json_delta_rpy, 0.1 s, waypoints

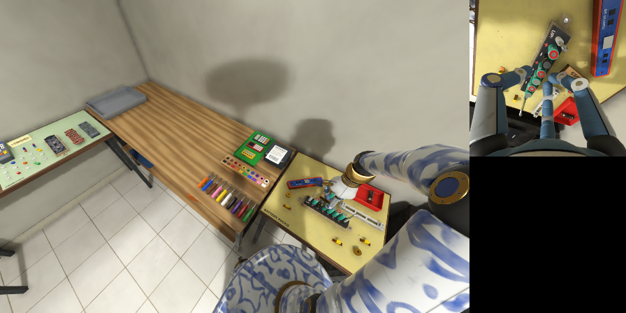R 461 40 884, 0 -1 -100, 100 -1 0, 22, tips 0 -36 147, 9 5 146, -9 5 147. Base. Camera 1 196 1505, 51 38 -77, 59 -81 0

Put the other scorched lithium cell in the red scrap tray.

{"arm": {"position": {"x": -0.3, "y": 10.1, "z": -3.8}, "rotation": {"roll": 0.8, "pitch": 0.6, "yaw": 0.0}, "thumb": {"thumb_x": 0.0, "thumb_y": 0.2, "thumb_z": 0.0}, "index": {"index_x": 0.1, "index_y": -0.6, "index_z": -0.1}, "middle": {"middle_x": 0.1, "middle_y": -0.2, "middle_z": 0.0}}, "base": {"forward": 0.2, "left": 0.7, "turn_left": 0.0}}
